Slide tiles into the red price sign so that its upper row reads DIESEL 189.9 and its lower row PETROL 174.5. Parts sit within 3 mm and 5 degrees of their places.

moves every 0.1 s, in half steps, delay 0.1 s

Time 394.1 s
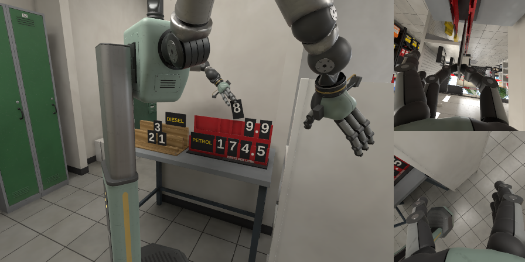C516 R592536383546581536549510413126t500425645i523574647m500574647r477574647e506420360 L562540572564565460548507588000t500509644i523420645m500494646r477422645e440490608

L502514517
L494506513502500507500
L491500505508500516500
L505498497511500524500
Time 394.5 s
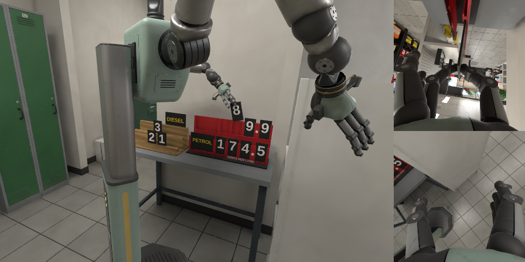C516 R592536384546581536549510413126t500425645i523574647m500574647r477574647e506420360 L562543575562568460548508588000t500509644i523420645m500494646r477422645e441491608

L521500489512500530500
L526510487510500526500
L520524488508500519500
L511548489505500509500
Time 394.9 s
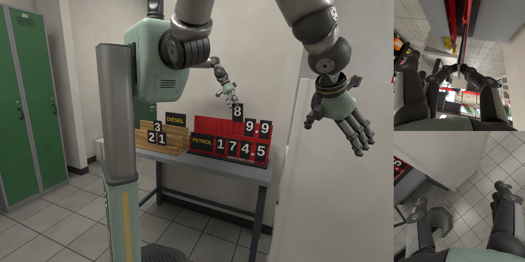C516 R592536383546581536549510413126t500425645i523574647m500574647r477574647e506420360 L567546573548581466546510588000t500509644i523420645m500494646r477422645e456486605

L506564492503500502500
L500572497e511524493
L497564500e507524495
L497548500
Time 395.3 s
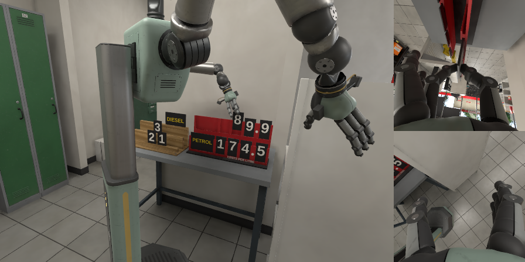C516 R592536384546581536549510413126t500425645i523574647m500574647r477574647e506420360 L568560572545583467546510588000t500509644i523420645m500494646r477422645e462490603

L498530499
L497512498
hold
L496498499
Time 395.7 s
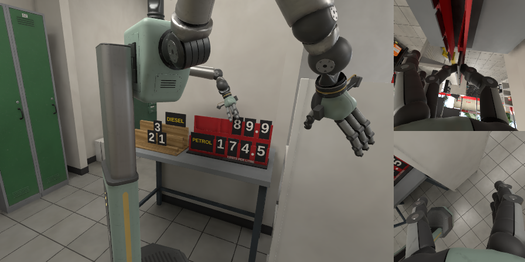C516 R592536384546581536549510413126t500425645i523574647m500574647r477574647e506420360 L568566571545583467546510588000t500509644i523420645m500494646r477422645e462493602

hold
Lt500484491i500501500m500526485
Lt500494498m500509496
Lt500501500i500499500m500500501
Li500499500m500499500
Lt500500499
Lt500500499m500499499
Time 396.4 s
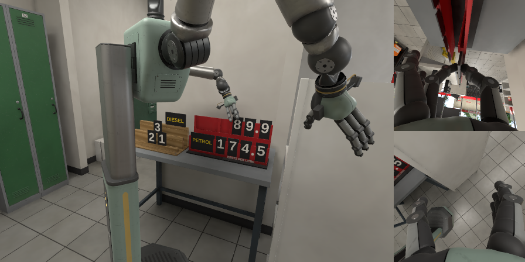C516 R592536384546581536549510413126t500425645i523574647m500574647r477574647e506420360 L568566571545583467546510588002t500511645i523420645m500492647r477422645e462493602

Lt500502499m500497499
Lt500507500i500493496m500492500r500492496
Lt500509500i500487492r500486492
Lt500506501i500483489r500486492
Lt500502500i500487491m500497500r500487491
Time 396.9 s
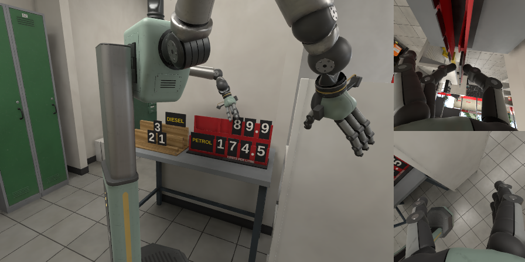C516 R592536383546581536549510413126t500425645i523574647m500574647r477574647e506420360 L568566571545583467546510588015t500518644i523412640m500485646r477413640e462493602

Li500490492r500488492
Li500494495m500499500r500491493
L496486502i500496496r500494495
L490472503i500497498
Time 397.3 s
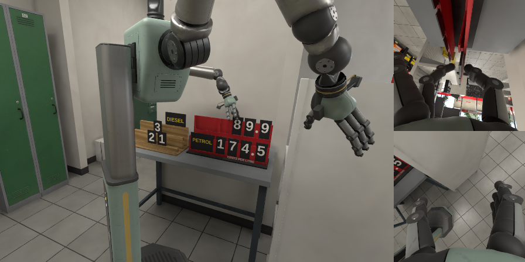C516 R592536384546581536549510413126t500425645i523574647m500574647r477574647e506420360 L568566571545583467546510588017t500519644i523400631m500483646r477400631e462493602

L478464505
L461466510r500499499
L438478514498500499500
L415496520498500496500
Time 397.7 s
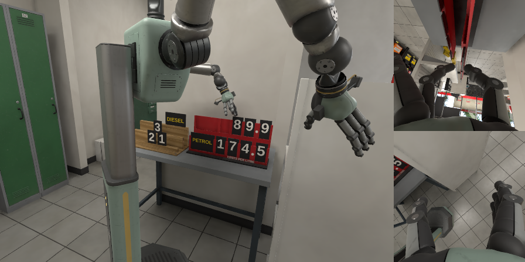C516 R592536383546581536549511413126t500425645i523574647m500574647r477574647e506420360 L563559573546583467546510588017t500519644i523397629m500483646r477398629e457491604

L400510523494500488500
L396516522492500481500
L391524519490500477500
L392526511487502474500
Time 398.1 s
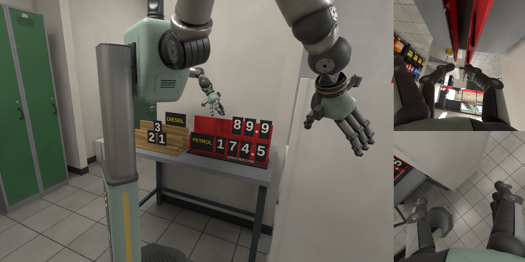C516 R592536384546581536549510414126t500425645i523574647m500574647r477574647e506420360 L541561578554576464546509588017t500519644i523397629m500483646r477398629e432492608

L393528507489502476500
L396528502492500478500
L395532501494500485500
L396532502
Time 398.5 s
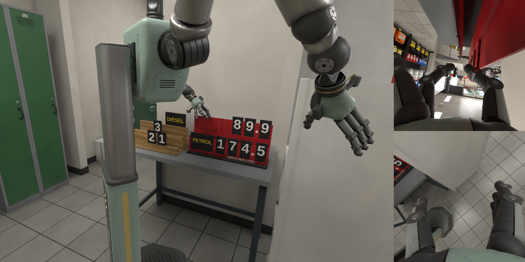C516 R592536384546581536549510413126t500425645i523574647m500574647r477574647e506420360 L518568579566564459548507587017t500519644i523397629m500483646r477398629e404490604

L397530505500500497500
L397530508
L396532509500500503500
L397532511502500507500e454474474
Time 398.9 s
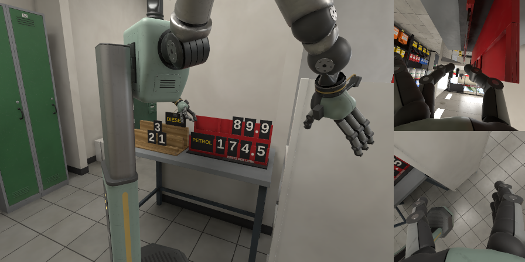C516 R592536384546581536549510413126t500425645i523574647m500574647r477574647e507420360 L495575581567562459548506588017t500519644i523397629m500483646r477398629e389482598

L399530512506500515500
L400528510510500523500
L397530508512500527500
L399530509512500527500
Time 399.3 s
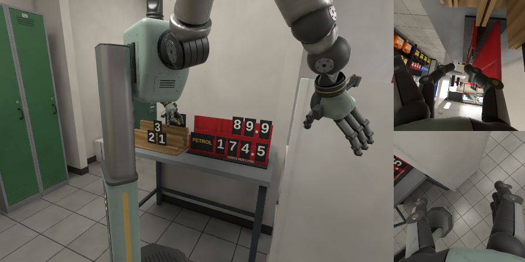C516 R592536384546581536549510413126t500425645i523574647m500574647r477574647e507420360 L473582584558573463547507588017t500519644i523397629m500483646r477398629e380476592

L400532510510500523500
L404536511508500519500
L419540510506500512500
L441540507
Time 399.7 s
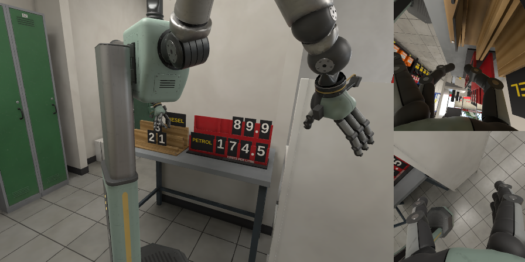C516 R592536384546581536549510413126t500425645i523574647m500574647r477574647e507420360 L452590586546583469545508589017t500519644i523397629m500483646r477398629e376470588

L462538503
L476534501
L487528500
L494522501
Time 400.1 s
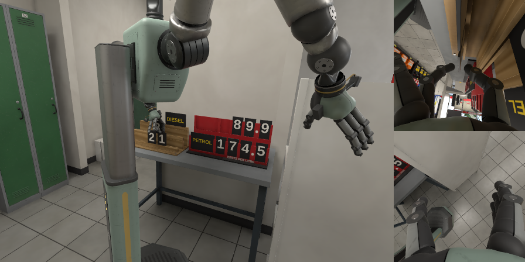C516 R592536384546581536549510413126t500425645i523574647m500574647r477574647e506420360 L444598587545584469545508589017t500519644i523397629m500483646r477398629e377471589

L498512499
hold
hold
hold
hold
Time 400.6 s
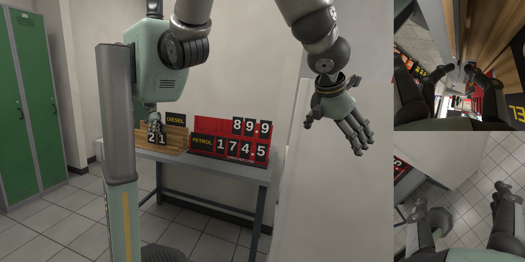C516 R592536384546581536549510413126t500425645i523574647m500574647r477574647e507420360 L444601587545584469545508589017t500519644i523397629m500483646r477398629e379473590

hold
hold
L501500498
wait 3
Lt500498500m500503500
L498500499t500497500m500504500
Lt500497501m500505500
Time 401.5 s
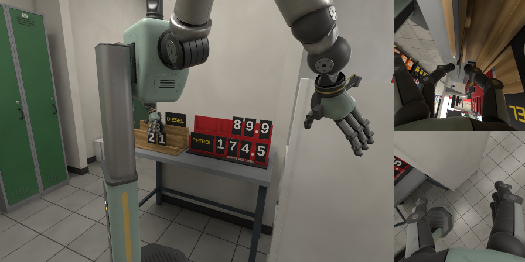C516 R592536384546581536549510413126t500425645i523574647m500574647r477574647e507420360 L444601587545584469545508589017t500518644i523397629m500484646r477398629e379473590

Lt500497501m500505500
Lt500496500m500505500
Lt500495500m500505500
Lt500495500m500505500
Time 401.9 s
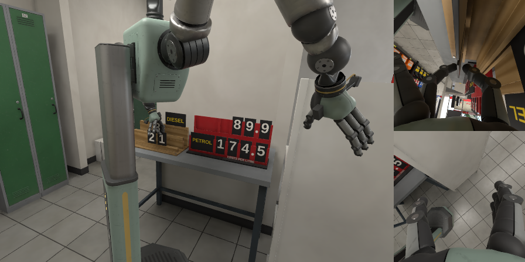C516 R592536384546581536549510413126t500425645i523574647m500574647r477574647e507420360 L444601587545584469545508589008t500515645i523397629m500489647r477398629e379473590

Lt500495500m500505500
Lt500499500m500501500
L498496499t500492496i500502501m500513493r500502502
L500484500t500484491i500504504m500526484r500505504
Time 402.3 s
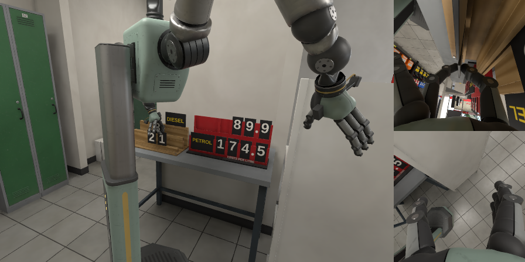C516 R592536384546581536549510413126t500425645i523574647m500574647r477574647e507420360 L444601587545584469545508589001t500511645i523397629m500492647r477398629e379473590

L503470500t500478487i500506505m500533477r500506505
L510454497i500506505m500532479r500506505e476478479
L519440495i500506505m500532479r500506505
L541430494498500496500i500506505r500507505
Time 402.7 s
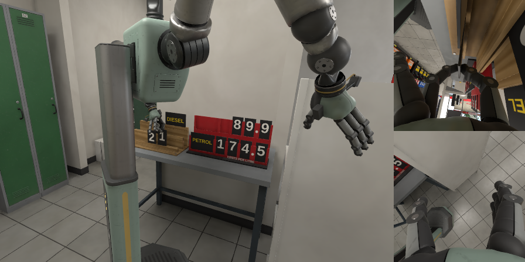C516 R592536384546581536549510413126t500425645i523574647m500574647r477574647e507420360 L445595587545584469545508589000t500509644i523403634m500494646r477403634e376470588

L561428490496500492500t500480489i500507505r500507504
L578436488493500487500r500507504
L587444490492500481500r500507504
L591450491490500477500i500503502r500507504
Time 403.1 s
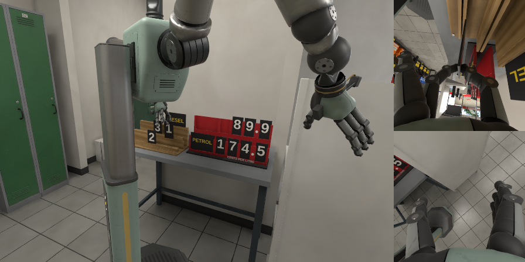C516 R592536384546581536549510413126t500425645i523574647m500574647r477574647e507420360 L458580585550580467545508589000t500509644i523410640m500494646r477411639e374467585

L591452488489500476500i500503502r500507504
L590452487490500477500r500506503
L591450488492500478500r500505503
L591450488492500484500
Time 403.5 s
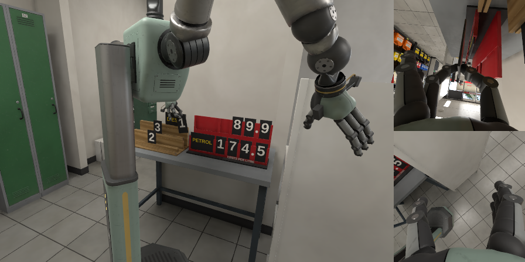C516 R592536384546581536549510413126t500425645i523574647m500574647r477574647e507420360 L478569583562568461547507588000t500509644i523414642m500494646r477419643e377471588

L591448488496500489500
L590448487
L592446486
L592446486500500503500
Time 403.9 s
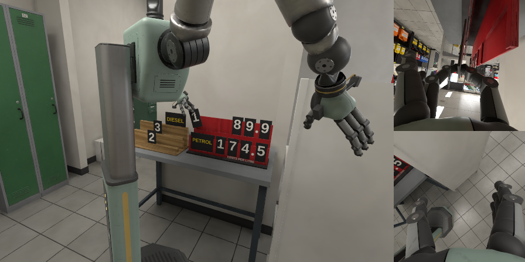C516 R592536384546581536549510413126t500425645i523574647m500574647r477574647e507420360 L499558580568561459548506588000t500509644i523414642m500494646r477422645e383477594

L590446487502500507500
L592444486504500508500
L591446488503498505500
L589452491e588520531
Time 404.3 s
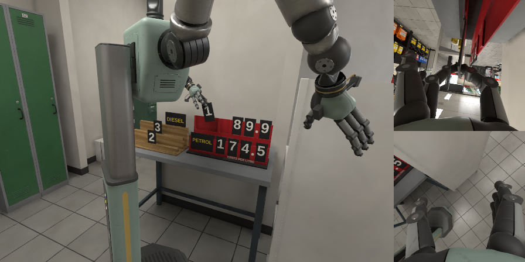C516 R592536384546581536549510413126t500425645i523574647m500574647r477574647e507420360 L519546577565564460548507588000t500509644i523414642m500494646r477422646e398484602

L582462496502500501500e584510523
L569474503
L551488510
L533500513
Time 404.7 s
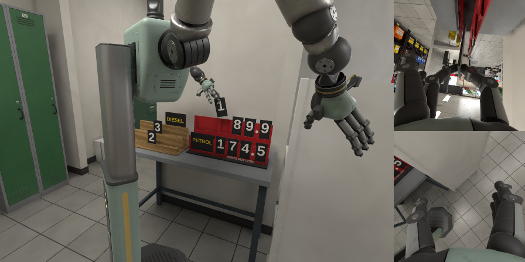C516 R592536384546581536549510413126t500425645i523574647m500574647r477574647e506420360 L538538576564566460547507588000t500509644i523414642m500494646r477422646e416487607

L519506515
L504506511
L499502504
hold
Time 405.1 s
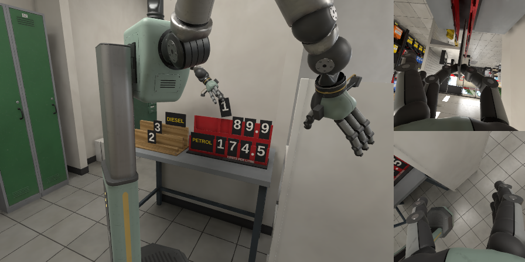C516 R592536384546581536549510413126t500425645i523574647m500574647r477574647e506420360 L543539579564566460547507588000t500509644i523414642m500494646r477422646e421489608

hold
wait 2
L497498498
hold
hold
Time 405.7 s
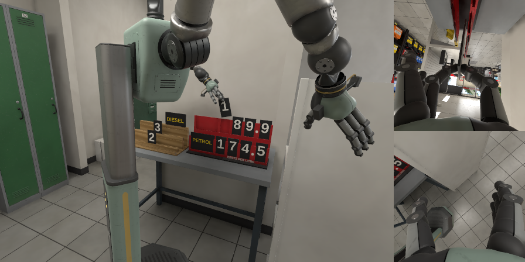C516 R592536384546581536549510413126t500425645i523574647m500574647r477574647e506420360 L543539579564566460547507588000t500509644i523414642m500494646r477422646e421489608

hold
L501510506498500499500
L504520514500502497500
L505522517500502497500
L502516517500500500500
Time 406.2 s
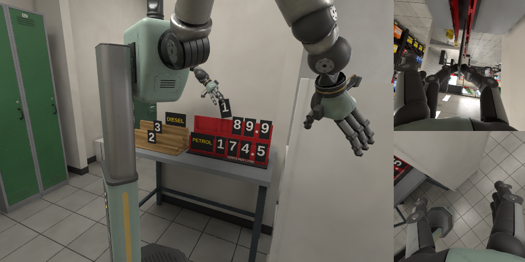C516 R592536384546581536549510413126t500425645i523574647m500574647r477574647e506420360 L544541580564565460548507588000t500509644i523414642m500494646r477422646e422489608

L496506512504500508500
L491500505508500516500
L507498495510500523500
L521500489512500530500
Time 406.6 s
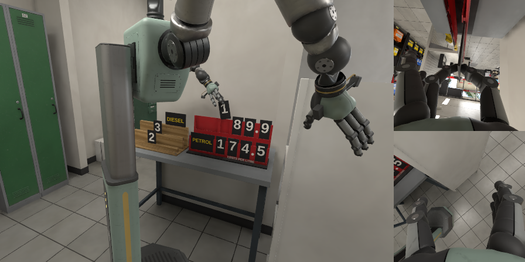C516 R592536384546581536549510413126t500425645i523574647m500574647r477574647e506420360 L544544583560570461548507588000t500509644i523414642m500494646r477422646e425489608

L526510487512500527500
L521524486508500519500
L511548489505500509500
L506564492
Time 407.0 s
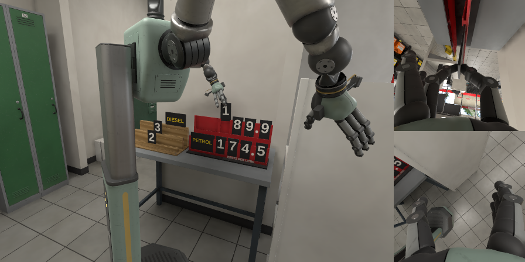C516 R592536384546581536549510413126t500425645i523574647m500574647r477574647e506420360 L549547581547582467546510588000t500509644i523414642m500494646r477422646e441488608

L500570497
L497568498
L498550499
L498530499
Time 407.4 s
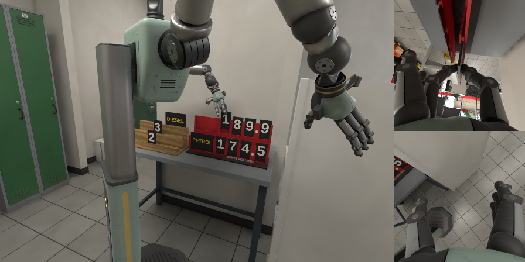C516 R592536384546581536549510413126t500425645i523574647m500574647r477574647e506420360 L550562580545583468546509588000t500509644i523414642m500494646r477422646e443494607

L498512499
hold
L497498500
hold
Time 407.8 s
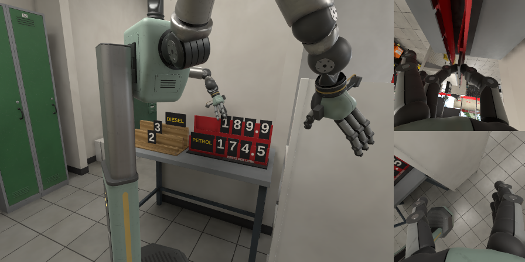C516 R592536384546581536549510413126t500425645i523574647m500574647r477574647e506420360 L550566579546583468546509588000t500509644i523414642m500494646r477422646e443496607

Lt500485492m500526485
Lt500495498m500509496
Lt500501500m500500501
Lm500499500
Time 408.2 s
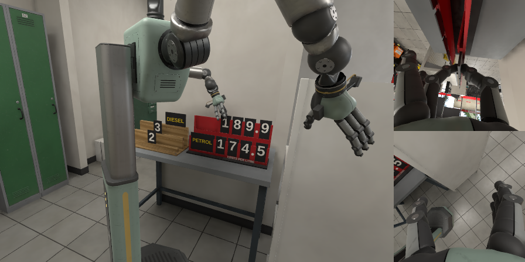C516 R592536384546581536549510413126t500425645i523574647m500574647r477574647e506420360 L550566580546583468546509588000t500510644i523414642m500494646r477422646e443496607

hold
Lt500500499m500500499
Lt500503499m500498499
Lt500508500i500495496m500492499r500492496
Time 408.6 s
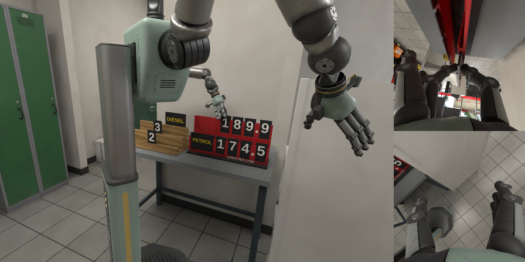C516 R592536384546581536549510413126t500425645i523574647m500574647r477574647e506420360 L550566580546583468546509588002t500511644i523414642m500491646r477422646e443496607

Lt500509501i500491494m500491500r500486492
Lt500506501i500487491m500493501r500483489
L497496500t500502501i500490492m500497501r500484489
L496484499i500494495r500488491
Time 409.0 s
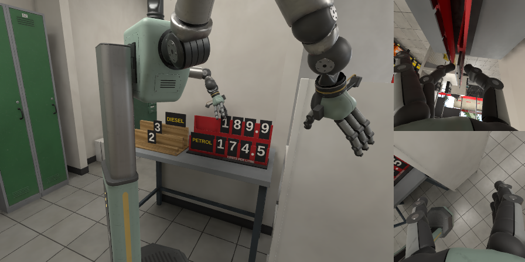C516 R592536384546581536549510413126t500425645i523574647m500574647r477574647e506420360 L550566580546583468546509588018t500519644i523404635m500483646r477408637e443496607

L493472502
L482462506r500496497
L466458511i500496496
L443468521498500499500e444476507
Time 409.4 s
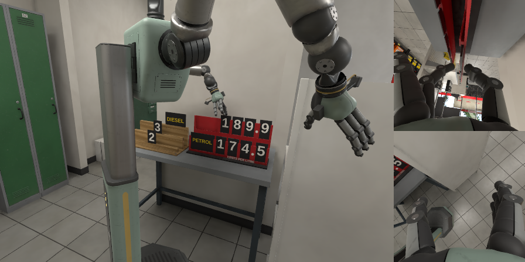C516 R592536384546581536549510413126t500425645i523574647m500574647r477574647e506420360 L548560581546583468546509588018t500519645i523402633m500483646r477398630e441493607

L422484531497500495500i500496496
L406494538494500488500i500498498r500499499
L397502541492500481500
L394504541490500474500r500498498
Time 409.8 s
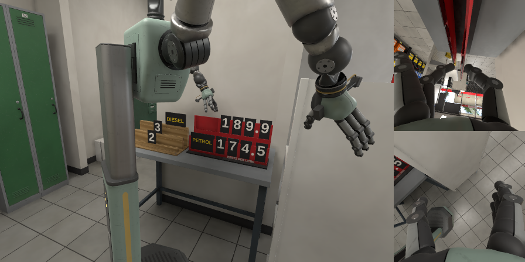C516 R592536384546581536549510414126t500425645i523574647m500574647r477574647e506420360 L531557588551579466546509588018t500519645i523403634m500483646r477399631e423490608

L394504541488500473500
L395506542490500480500
L400508543494500488500
L403510546500500500500
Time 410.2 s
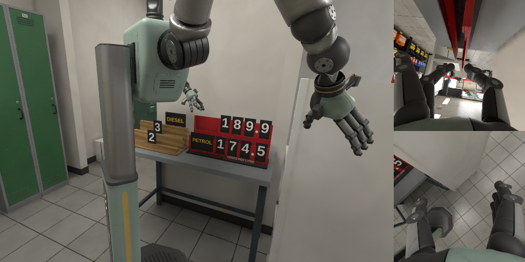C516 R591536384546581536549510413126t500425645i523574647m500574647r477574647e506420360 L508558597563567461547507588018t500519645i523404635m500483646r477399631e396484601

L403510546504500511500
L406510545508500522500
L406508545512500527500i500496497
L404510547512500527500
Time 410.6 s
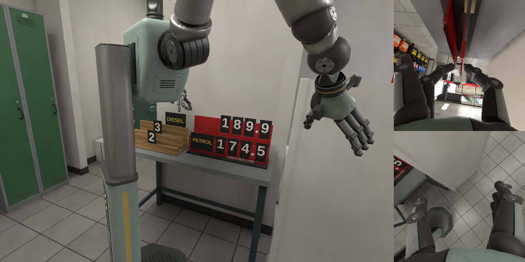C516 R592536384546581536549510413126t500425645i523574647m500574647r477574647e506420360 L487560608556575464546508588018t500519645i523404635m500483646r477399631e386479595

L406514545508500522500i500496496
L422522538506500512500i500496496
L438530530502500507500i500496496
L461534517i500498498
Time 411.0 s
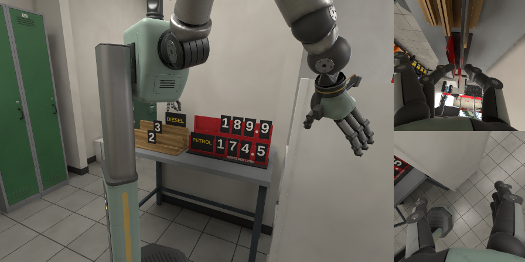C516 R592536384546581536549510413126t500425645i523574647m500574647r477574647e506420360 L468565617546583469545508589018t500519645i523402634m500483646r477399631e382475593

L478534508
L490530503
L496522499
L497512498
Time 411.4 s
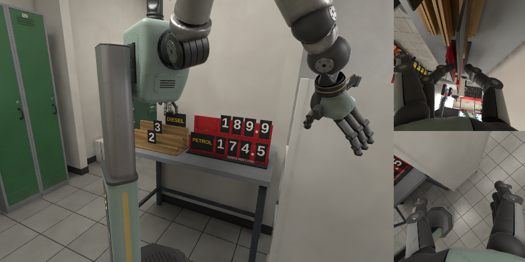C516 R592536384546581536549510413126t500425645i523574647m500574647r477574647e506420360 L464572620545583469545509589018t500519645i523404635m500483646r477399631e383476593

hold
hold
hold
L498496499t500498500i500493494m500501500r500498498
Lt500495500m500505500
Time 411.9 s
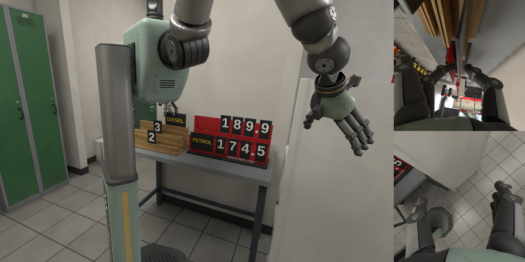C516 R592536384546581536549510413126t500425645i523574647m500574647r477574647e506420360 L464573620545584469545509589018t500519645i523404635m500483646r477399631e383476594

hold
Lt500495500m500505500
L498498499t500495500m500505500
Lt500495500m500505500
